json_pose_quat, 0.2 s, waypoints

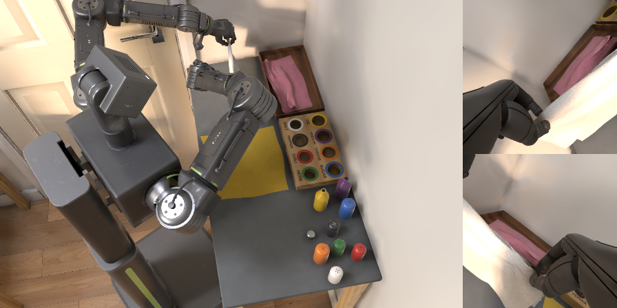R 488 142 134, 24 10 -97, 92 -35 19, 0, tips 13 34 103, 14 46 104, 6 37 53, -9 36 47, -18 35 43. L 569 309 157, 22 12 -97, -89 42 -15, 0, tips 13 -34 102, 14 -46 103, 6 -38 52, -8 -36 47, -18 -35 42. Base. Camera -51 -666 1311, 27 45 -85, 80 -59 -6
{"right": {"position": [0.488, 0.142, 0.134], "rotation": [0.029, 0.811, 0.569, 0.128], "gripper": 0.000, "thumb": [0.013, 0.034, 0.103], "index": [0.014, 0.046, 0.104], "middle": [0.006, 0.037, 0.053], "ring": [-0.009, 0.036, 0.047], "little": [-0.018, 0.035, 0.043]}, "left": {"position": [0.569, 0.309, 0.157], "rotation": [0.124, -0.538, 0.834, -0.008], "gripper": 0.000, "thumb": [0.013, -0.034, 0.102], "index": [0.014, -0.046, 0.103], "middle": [0.006, -0.038, 0.052], "ring": [-0.008, -0.036, 0.047], "little": [-0.018, -0.035, 0.042]}, "base": [0.000, 0.000, 0.000]}

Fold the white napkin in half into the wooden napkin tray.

{"right": {"thumb": [0.014, 0.044, 0.100], "index": [0.016, 0.037, 0.100]}, "left": {"thumb": [0.014, -0.041, 0.100], "index": [0.015, -0.039, 0.100], "little": [-0.018, -0.034, 0.043]}}
